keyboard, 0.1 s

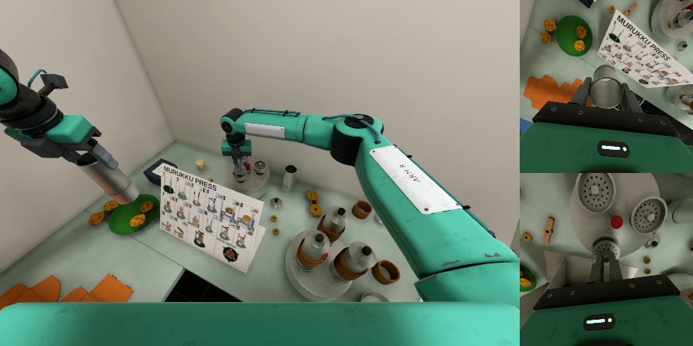R -87 521 526, 0 100 -1, 100 0 -1, 11. L -374 280 288, 0 98 18, 100 1 -2, 56. Base. Head 0 47. Camera 720, 0 73 68, 100 0 0

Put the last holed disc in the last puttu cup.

R> x11 L> x10
